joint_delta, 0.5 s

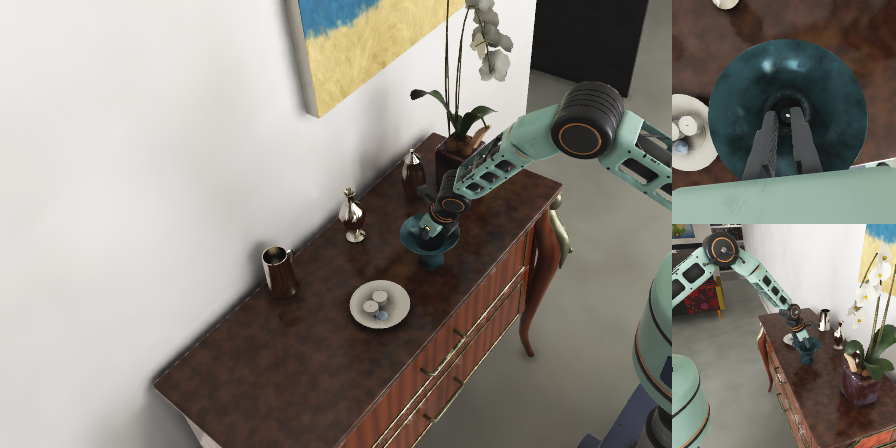R joints 73 53 -6 91 -12 14 -150, 150 -681 84, -4 -41 -91, -100 9 0, 14. Torso joints 253. Camera 1085 35 1337, -47 -53 -71, -65 75 -12

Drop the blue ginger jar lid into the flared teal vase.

R478473498505499524511500
